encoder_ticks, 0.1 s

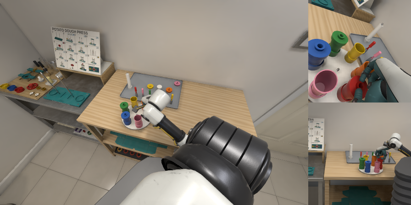R joints -9 22 135 5 -90 29, 363 -311 91, 0 0 -100, 95 -30 0, 7, tips 18 32 105, 18 63 106, 7 45 63, -10 43 56, -22 42 51. Torso joints 400. Base. Head -44 50. Camera 50 -58 648, 46 -45 -77, -70 -72 1
1941,2295,3580,2103,1029,2382,7,18,32,105,18,63,106,7,45,63,-10,43,56,-22,42,51,400,0,0,2048,1545,2614

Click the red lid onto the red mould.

1950,2297,3590,2107,1010,2382,11,18,29,106,18,65,106,7,45,63,-10,43,56,-21,41,52,400,0,0,2048,1546,2613
